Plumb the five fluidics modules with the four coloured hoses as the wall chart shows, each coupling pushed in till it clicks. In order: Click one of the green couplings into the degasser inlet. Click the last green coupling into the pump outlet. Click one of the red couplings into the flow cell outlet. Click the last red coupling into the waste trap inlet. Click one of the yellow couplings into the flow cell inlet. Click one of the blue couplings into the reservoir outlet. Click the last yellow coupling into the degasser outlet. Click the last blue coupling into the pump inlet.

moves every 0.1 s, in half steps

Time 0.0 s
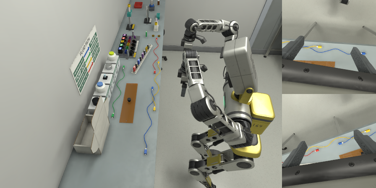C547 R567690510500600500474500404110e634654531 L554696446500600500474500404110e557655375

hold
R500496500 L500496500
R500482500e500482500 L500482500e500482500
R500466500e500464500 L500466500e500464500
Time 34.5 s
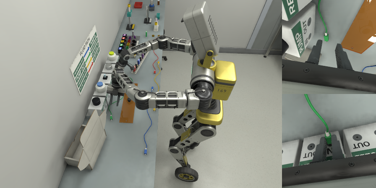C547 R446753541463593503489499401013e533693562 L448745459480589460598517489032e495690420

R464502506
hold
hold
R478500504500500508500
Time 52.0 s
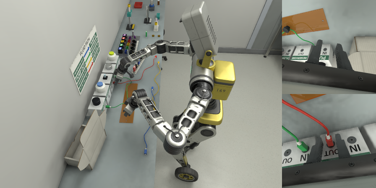C547 R444755524458590505488500401032e530698556 L472728429464591522449500414032e529683355

hold
hold
R500498500
R502484500
R508468498500502500500
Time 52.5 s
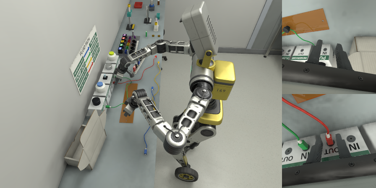C547 R444753524458590505488500401032e530697556 L472728429464591522449500414032e529683355

R524448496500512500500e506468520
R542436496500522500500e508460526
R556440502500530500500
R562456514500534500500
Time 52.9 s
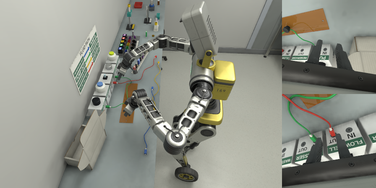C547 R452741523458590511474500403032e532690562 L472728429464591522449500414032e529683355

R562474534500538500500
R558484550500538498500
R558494562498538498500
R558498566500538500500e536496544
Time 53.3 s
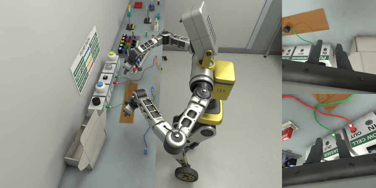C547 R467737535464590523445499416032e538689571 L472728429464591522449500414032e529683355

R558500570500538500500e540494544
R556500570500538498500e536496538
R556500570500538498500e538498536
R556500570500538498500
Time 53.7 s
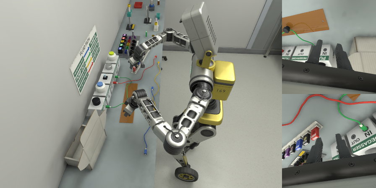C547 R479737550472590532424500435032e547688580 L472727429464591522449500414032e529683355

R556498570500538500500
R556500570500538500500
R554498570500538500500
R556500570500536498500
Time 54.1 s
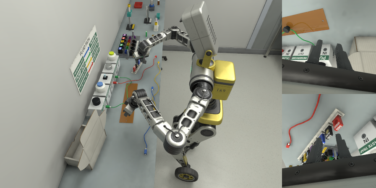C547 R490737566482591538409499459032e557688587 L472728429464591522449500414032e529683355

R556500570500536498500e546492526
R556498570500538500500
R556498570500538500500
R556500568500538500500
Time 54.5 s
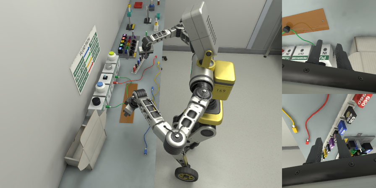C547 R502736581493591542401499486032e568688593 L472728429464591522449500414032e529683355

R554504570500538498500
R554508568500538498500
R552516566500538500500
R550522564500536500500
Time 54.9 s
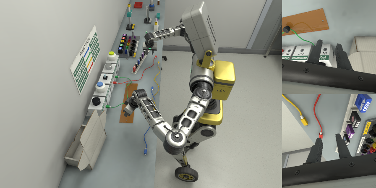C547 R514739596506591541401500514032e578688597 L472728429464591522449500414032e529683355

R548530562500536500500
R544536556502534500500
R534530542502526500500
R520520526500516500500
